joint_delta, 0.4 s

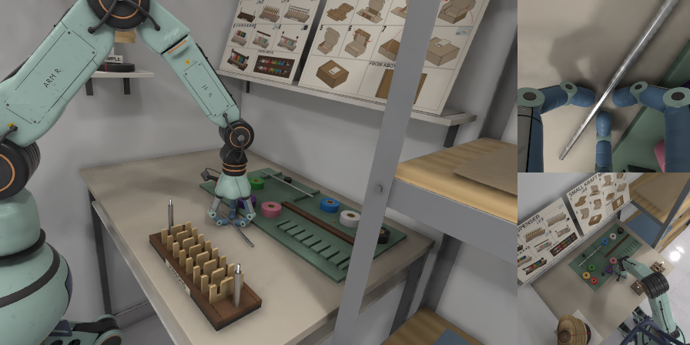R joints 16 22 111 5 37 -13, 416 -123 -1, 1 0 -100, 99 -12 1, 22, tips 0 -19 132, 16 9 132, -16 10 132. Torso joints 163. Base. Camera -11 -727 450, 60 71 -37, 78 -62 8

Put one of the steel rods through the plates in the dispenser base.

R500501500500499500491t500505500i496498500m504497500
